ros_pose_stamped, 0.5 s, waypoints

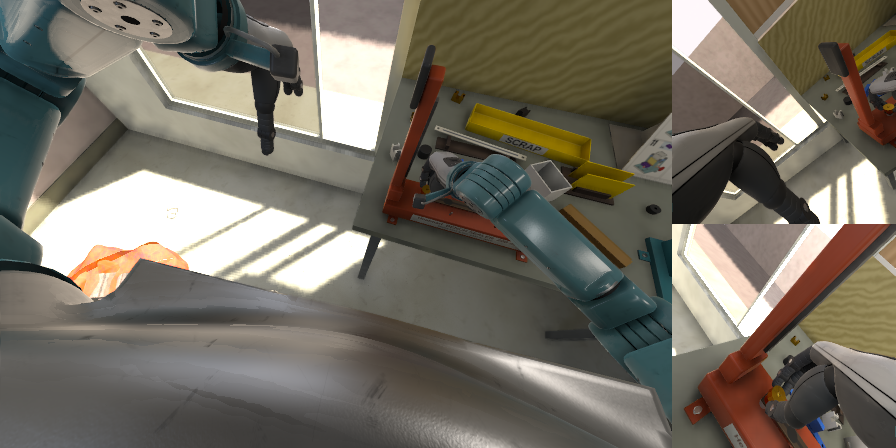R 478 -113 883, 8 1 -100, 98 18 8, 17, tips 16 27 124, 24 60 125, 7 59 125. L 387 157 1107, 0 0 -100, -100 0 0, 96, tips 15 12 123, 21 -106 124, 4 -106 125. Base. Camera 121 14 1361, 42 10 -90, 24 -97 0
right_pose: {position: {x: 0.4777, y: -0.1130, z: 0.8830}, orientation: {x: 0.639, y: 0.768, z: 0.029, w: 0.031}}
right_gripper: {position: 0.0170}
right_thumb: {thumb_x: 0.0162, thumb_y: 0.0274, thumb_z: 0.1241}
right_index: {index_x: 0.0240, index_y: 0.0598, index_z: 0.1254}
right_middle: {middle_x: 0.0067, middle_y: 0.0591, middle_z: 0.1250}
left_pose: {position: {x: 0.3870, y: 0.1575, z: 1.1070}, orientation: {x: 0.707, y: -0.707, z: 0.000, w: 0.000}}
left_gripper: {position: 0.0960}
left_thumb: {thumb_x: 0.0152, thumb_y: 0.0120, thumb_z: 0.1231}
left_index: {index_x: 0.0212, index_y: -0.1057, index_z: 0.1242}
left_middle: {middle_x: 0.0041, middle_y: -0.1062, middle_z: 0.1253}
base: {forward: 0.0000, left: 0.0000, turn_left: 0.000}

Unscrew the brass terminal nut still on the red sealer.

right_pose: {position: {x: 0.4763, y: -0.1121, z: 0.8826}, orientation: {x: 0.183, y: 0.982, z: 0.040, w: 0.008}}
right_gripper: {position: 0.0014}
right_thumb: {thumb_x: 0.0161, thumb_y: 0.0439, thumb_z: 0.1191}
right_index: {index_x: 0.0217, index_y: 0.0511, index_z: 0.1221}
right_middle: {middle_x: 0.0057, middle_y: 0.0521, middle_z: 0.1211}
left_pose: {position: {x: 0.3873, y: 0.1579, z: 1.1070}, orientation: {x: 0.707, y: -0.707, z: 0.000, w: 0.000}}
base: {forward: 0.0000, left: 0.0001, turn_left: 0.000}
